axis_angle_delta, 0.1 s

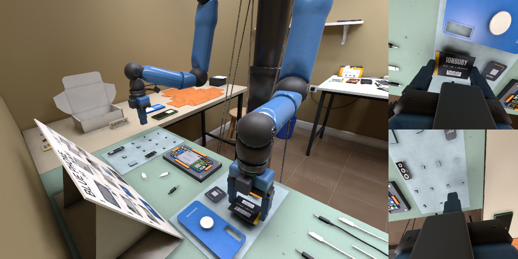R 451 -294 901, 0 0 -100, 0 -100 0, 0. L 501 278 841, 0 0 -100, 7 -100 0, 79. Base. Camera 834 442 1252, -61 -64 -46, -70 71 -6

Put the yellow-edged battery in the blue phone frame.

right position: 0.0 0.0 0.0
left position: 0.0 0.0 0.5; rotation: -0.42 0.91 0.00 0.1; gripper: 7.3
base: 0.0 0.0 0.0
